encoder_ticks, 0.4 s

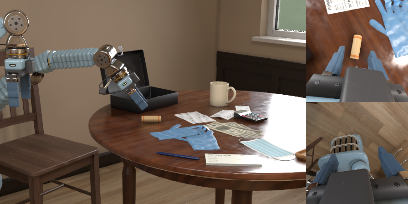R joints -22 9 2 71 -20 108 19, 424 -203 172, 0 0 -100, 0 -100 0, 94. L joints -17 43 -4 44 -30 61 22, 756 172 73, 61 7 -79, 12 -99 0, 55. Torso joints 253. Camera 907 -1583 508, -6 97 -24, 100 7 1
1801,2148,2071,2855,1825,3272,2263,94,1859,2542,2001,2552,1709,2742,2295,55,253

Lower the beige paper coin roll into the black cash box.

1801,2148,2071,2855,1825,3272,2263,94,1889,2600,2004,2522,1718,2706,2281,56,254
